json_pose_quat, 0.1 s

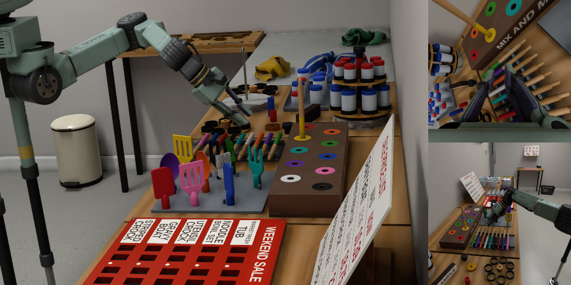R 798 -35 120, 66 11 -75, -53 -64 -56, 20. Base. Camera 948 -1878 655, -12 94 -31, 99 10 -8
{"arm": {"position": [0.798, -0.035, 0.120], "rotation": [0.196, -0.855, 0.376, -0.297], "gripper": 0.020}, "base": [0.000, 0.000, 0.000]}

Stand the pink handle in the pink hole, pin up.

{"arm": {"position": [0.761, -0.030, 0.109], "rotation": [0.209, -0.831, 0.480, -0.185]}}
